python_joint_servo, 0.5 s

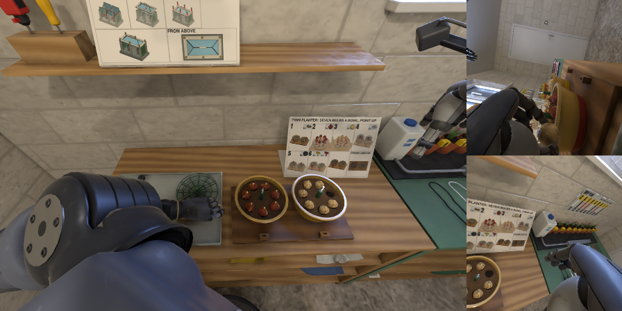R joints 98 20 -70 97 -116 102 -111, 553 -27 539, 0 0 -100, 100 0 0, 96, tips 15 -12 123, 21 106 124, 4 106 125, -13 107 122, -28 104 102. L joints -53 37 12 111 -36 32 17, 304 319 129, 76 -3 -65, -30 87 -39, 16, tips 15 -24 124, 15 -68 125, 7 -44 64, -10 -41 57, -21 -40 52. Torso joints 925. Base. Head 43 47. Camera 108 55 775, 49 46 -74, 68 -73 0
right.servo_j([1.710, 0.354, -1.216, 1.699, -2.029, 1.775, -1.930])
right.gripper.move(0.096)
right.move_thumb(0.015, -0.012, 0.123)
right.move_index(0.021, 0.106, 0.124)
right.move_middle(0.004, 0.106, 0.125)
right.move_ring(-0.013, 0.107, 0.122)
right.move_little(-0.028, 0.104, 0.102)
left.servo_j([-0.929, 0.638, 0.214, 1.929, -0.628, 0.553, 0.305])
left.gripper.move(0.016)
left.move_thumb(0.015, -0.024, 0.124)
left.move_index(0.015, -0.068, 0.125)
left.move_middle(0.007, -0.044, 0.064)
left.move_ring(-0.010, -0.041, 0.057)
left.move_little(-0.021, -0.040, 0.052)
torso.move(0.925)
base.move(0.000, 0.000, 0.000)
head.move(0.753, 0.826)

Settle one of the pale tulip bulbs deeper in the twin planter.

right.servo_j([1.709, 0.353, -1.216, 1.697, -2.029, 1.775, -1.932])
left.servo_j([-0.515, 0.909, -0.092, 1.951, -0.476, 0.297, 0.735])
left.gripper.move(0.001)
left.move_thumb(0.016, -0.036, 0.122)
left.move_index(0.016, -0.058, 0.123)
left.move_middle(0.007, -0.045, 0.062)
left.move_ring(-0.010, -0.043, 0.056)
left.move_little(-0.022, -0.042, 0.051)
